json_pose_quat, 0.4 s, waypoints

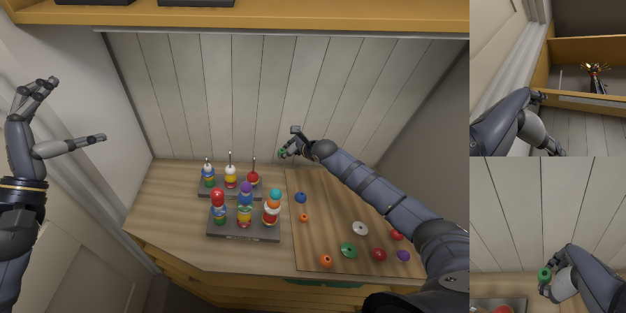R 634 -342 195, 34 46 -82, 80 -60 0, 15, tips 15 25 124, 16 65 126, 7 45 63, -10 42 57, -22 41 51. L 517 182 554, 72 -69 -3, -41 -39 -82, 96, tips 15 12 123, 21 -106 124, 4 -106 125, -13 -107 122, -28 -104 102. Camera 127 -20 787, 66 -17 -73, -25 -97 0
{"right": {"position": [0.634, -0.342, 0.195], "rotation": [0.132, -0.853, -0.427, -0.268], "gripper": 0.015, "thumb": [0.015, 0.025, 0.124], "index": [0.016, 0.065, 0.126], "middle": [0.007, 0.045, 0.063], "ring": [-0.010, 0.042, 0.057], "little": [-0.022, 0.041, 0.051]}, "left": {"position": [0.517, 0.182, 0.554], "rotation": [0.072, -0.466, 0.548, -0.692], "gripper": 0.096, "thumb": [0.015, 0.012, 0.123], "index": [0.021, -0.106, 0.124], "middle": [0.004, -0.106, 0.125], "ring": [-0.013, -0.107, 0.122], "little": [-0.028, -0.104, 0.102]}}

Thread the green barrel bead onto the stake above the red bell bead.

{"right": {"position": [0.624, -0.269, 0.246], "rotation": [0.149, -0.829, -0.469, -0.264], "gripper": 0.000, "thumb": [0.016, 0.042, 0.119], "index": [0.017, 0.048, 0.119], "ring": [-0.009, 0.041, 0.057], "little": [-0.022, 0.042, 0.051]}, "left": {"position": [0.517, 0.183, 0.554]}}
